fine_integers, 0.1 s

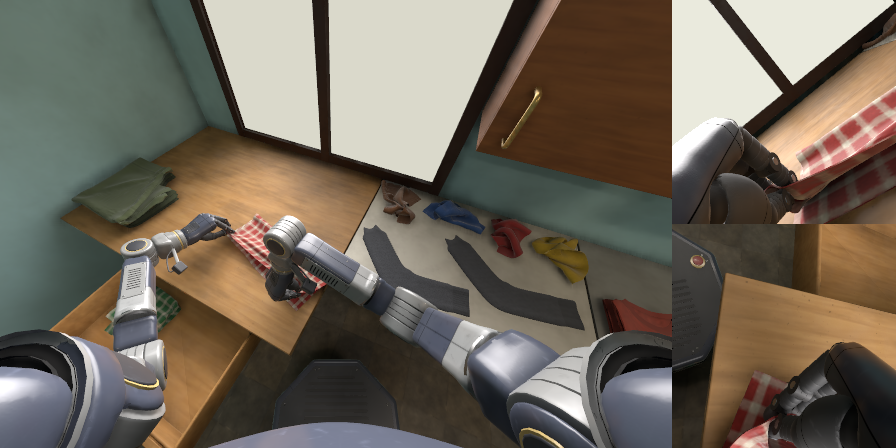R 350 110 794, 25 -34 -91, -52 74 -42, 0, tips 15 44 125, 23 52 126, 4 52 128, -13 47 121, -28 49 110. L 557 367 789, 44 -36 -82, -64 52 -57, 0, tips 13 -51 121, 23 -52 126, 2 -49 126, -12 -47 122, -28 -49 110. Base. Head 0 52. Camera 108 2 1407, 62 0 -79, 0 -100 0
34963,11047,79358,-8898,28043,-6183,0,1487,4403,12521,2310,5240,12631,382,5220,12789,-1270,4711,12149,-2763,4923,10951,55723,36692,78861,-11907,25129,-7867,0,1340,-5104,12084,2350,-5232,12632,173,-4864,12616,-1222,-4676,12169,-2807,-4923,10963,0,0,0,12,9060

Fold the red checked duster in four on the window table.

34655,10811,79079,-8880,28142,-6313,0,1999,8464,10330,1808,2853,11458,507,3562,11885,-1270,4705,12150,-2769,4917,10950,55993,37061,79013,-11930,25040,-7804,0,2003,-7697,10489,1831,-2895,11478,517,-3682,11918,-1224,-4688,12176,-2798,-4920,10964,-4,3,0,15,9064
